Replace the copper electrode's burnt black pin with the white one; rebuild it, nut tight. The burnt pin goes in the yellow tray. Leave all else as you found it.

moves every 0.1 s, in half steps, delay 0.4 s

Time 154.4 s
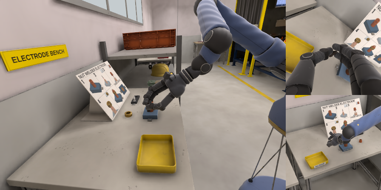C523 R499571392420560506478462590000t500488676i515506676m485513679e588469482

R494536415
R497530438
R501520463
R502508485
hold
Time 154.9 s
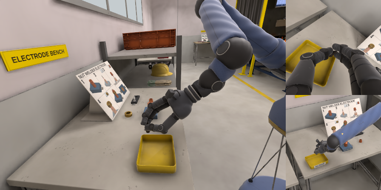C523 R497578365420559506479462590000t500488676i515505676m485513679e580473454

hold
hold
hold
Rt500505498m500490496
R501498498
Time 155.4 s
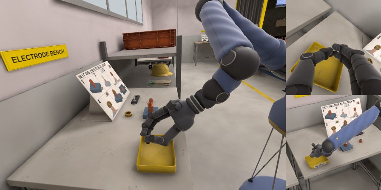C523 R496582358419559506479462590000t500488676i515505676m485513679e578477444

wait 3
R502516501
R502536501
R500548500
R501548498
R502538497
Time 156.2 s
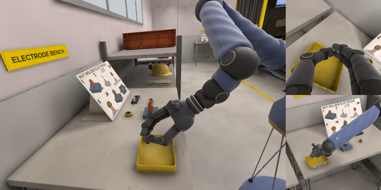C523 R496583358419559506479462590000t500488676i515505676m485513679e578477444

R504524498
R503510499
hold
hold
R501498498498502499500t500502499m500495498
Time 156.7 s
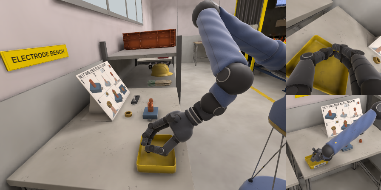C523 R496594358419559506479462590000t500488676i515505676m485513679e574484442

R501496498496504500500t500501500m500499500
Rt500499500i500502500m500502500
Rt500497500i500503500m500503500
Rt500496499i500505500m500504499
Rt500492500i500510501m500507499
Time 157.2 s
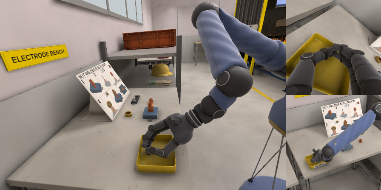C523 R496596358420559506479463590000t500487676i515505676m485513679e573485442

Rt500492500i500513501m500508499
Ri500511502m500505500
Ri500507501m500502500
R501494498
R501476498
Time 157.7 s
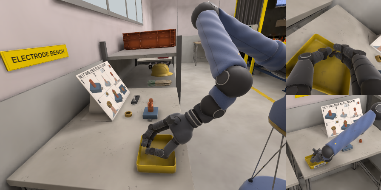C523 R496596358420559506480464591009t500482676i515511676m485518679e573485442

R502456501t500498500i500502500m500501499
R502438508m500501499
R499428518t500499500m500501500e522462534
R495426541e526460555
R491432567
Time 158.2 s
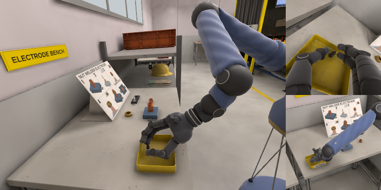C523 R496594358420559506480464591023t500476676i515522678m485523678e574484443

R487452585
R486472596
R486488600
R487494599502500501500e517506598
R487496599e519508594
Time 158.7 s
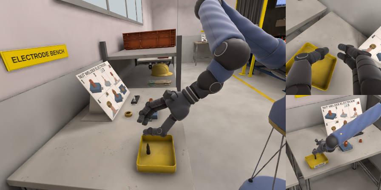C523 R494576368420559506480464591026t500475676i515523678m485524678e580474455

R487496599e522512598
R487498601e525518600
R486498600e528522599
R486498600e530524599
R486496600503498499500e534526596
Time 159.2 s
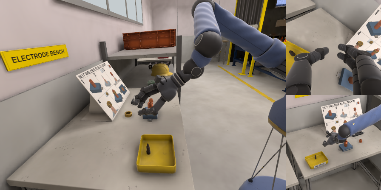C523 R490573395420559506480464591026t500475676i515523678m485524678e585473483

R487496599e537528596
R488496600e539530592
R487496601e541532589
R487498601e543534585
R486498600e545536582
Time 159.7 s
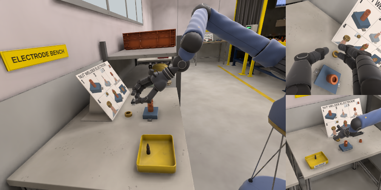C523 R485573424420559506479463591026t500475676i515523678m485524678e593478509

R487500599e545538577
R487510599502500501500e542542571
R490524593e538548566
R490540580e528552556
R493550563
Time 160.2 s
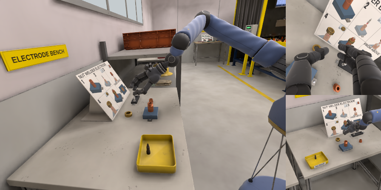C523 R481573452420560505479463590026t500475676i515523678m485524678e605485533

R497542537
R499526518
R501510505
R503500499
hold
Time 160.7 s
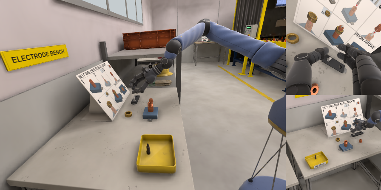C523 R477582475420560506479463590026t500475676i515523678m485524678e614497549

hold
hold
hold
hold
hold
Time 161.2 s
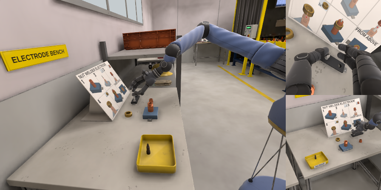C523 R477586478420559506479463590026t500475676i515523678m485524678e614499551

R502494497
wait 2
R501500498m500499500
R500512496t500501500
R502526492t500504499i500497499m500497499
R502538492t500501500i500500501m500499500
R502542497t500503499i500498499m500497499
R501534498t500501501i500498501m500499501e490516501
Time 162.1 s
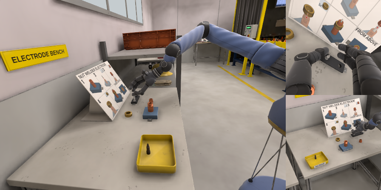C523 R477586478420559506479463590026t500475676i515523678m485524678e614499551

R503522499t500501500i500499500m500499500e493510500
Rt500504499i500497499m500497499e496510502
R504500498t500500501i500499500m500499500
Rt500499501
R501496498t500502501i500498501m500498501
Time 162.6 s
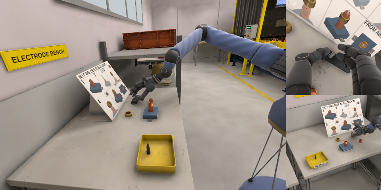C523 R477596477420559506479462590021t500478676i515521677m485521678e611503550

Rt500505500i500496500m500496500
Rt500505500i500495500m500495500
Rt500505500i500495500m500495500
Rt500505500i500495500m500495500
Rt500505500i500495500m500495500
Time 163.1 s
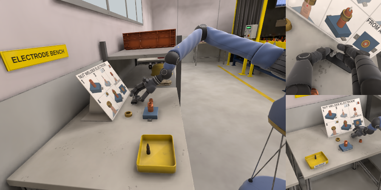C523 R477598477420559506479463590018t500479677i515520678m485520678e611504551

Rt500501500i500495500m500499500
Ri500495500
Rt500502499i500499500m500497499
Rt500506498i500499499m500495498
Rt500509497i500498498m500493498
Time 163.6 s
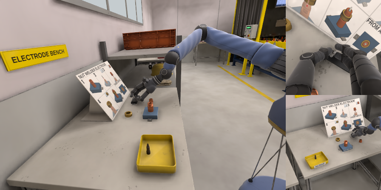C523 R477597477420559506479463590005t500486677i515513678m485514679e611504551

R501494498i500497498m500493497
R501476498m500492497
R502454497m500491497
R505430491
R509414484
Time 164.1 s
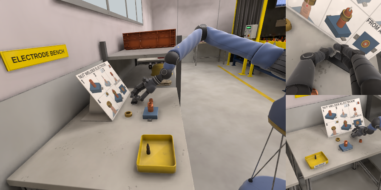C523 R477597477420559506479463590001t500488677i515508677m485514679e611504551

R520410465e511452481
R529418445e504446470
R541438426e492452463
R548462414e481458454
R550482406e473460447
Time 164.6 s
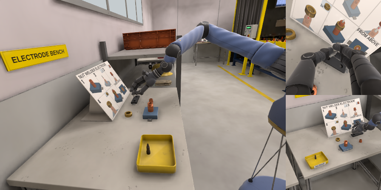C523 R478584476420559505479463590000t500489676i515507676m485514679e614498550

R552494403e467464441
R552498403e465464438
R551500405e465466433
R548504414e467472434
R540512428501500498500e469480442
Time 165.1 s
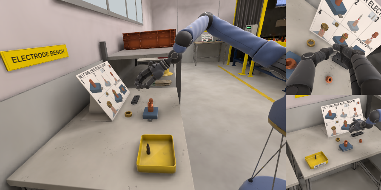C523 R489570457420559506479463590000t500489676i515507676m485514679e612484539

R524520459e475496467
R509522484e483510493
R504514498e492514507
R503504499e498508508
Re500504504
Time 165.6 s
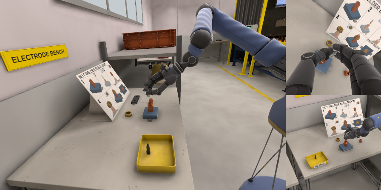C523 R502572434420559506479462590000t500489676i515507676m485514679e603475520

hold
hold
hold
hold
hold
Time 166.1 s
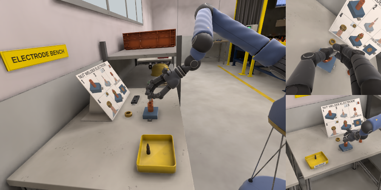C523 R503575432420560506479462590000t500489676i515507676m485514679e601475518

hold
R502500497508500502500
R503504495513500501500
R502506492512500500500
R503504495508500502500
R503506499
R504506498
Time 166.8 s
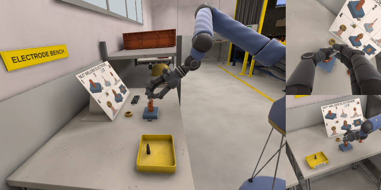C523 R503575432420559507479460589000t500489676i515507676m485514679e600475517

R502508497
R502508497t500505498m500490496
R502506497
R501506498
R501508498
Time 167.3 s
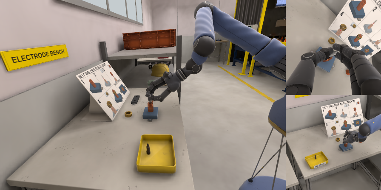C523 R503578432419558511479455587000t500489676i515507676m485514679e598474512

R502508497
R502506497
R501506498
hold
R504500498
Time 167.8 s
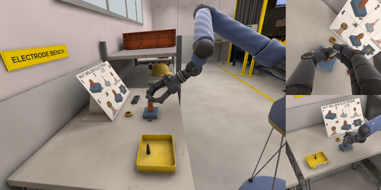C523 R503581432419558511479455587000t500489677i515507676m485514679e597475512

R502498497
R501498498
hold
hold
hold
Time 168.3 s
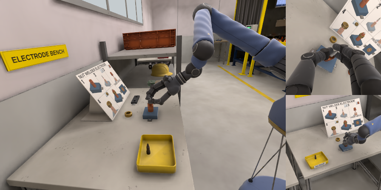C523 R503582432419558511479455587000t500489676i515507676m485514679e596476512

hold
R504496498497502501500t500503499m500495498
R504496498496504500500t500501500m500499500
Rt500499500i500502500m500501500
Rt500497500i500503500m500502500
Rt500496499i500505500m500503499
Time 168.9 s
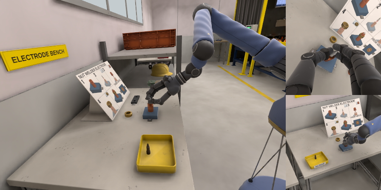C523 R503582432419558511479455587000t500489677i515507676m485514679e596476512

Rt500491500i500508501m500506500
Rt500490500i500512501m500508499
Ri500510501m500505499
Ri500507501m500502499
R501492498
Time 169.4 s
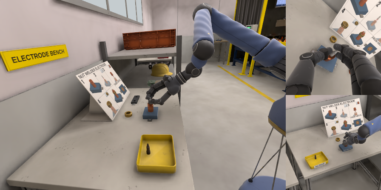C523 R503582432419558511481456588006t500485676i515510676m485517679e596476512

R501476498i500502501m500499500
R503454499t500494500i500506501m500505500
R503436506497500501500t500493500i500508500m500507500
R503432523494502499500i500507500m500506500
R505454559494504499500t500497500e552506574
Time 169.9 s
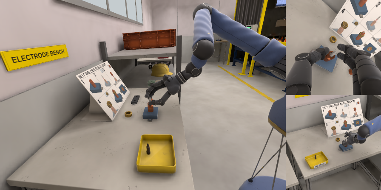C523 R503581432419558511480456588024t500476677i515521677m485523678e596476512

R507480587492502498500e560526595
R507492599492502498500
R508498602491504499500
R507508599491504499500e563558602
R508520593492504498500e561560591
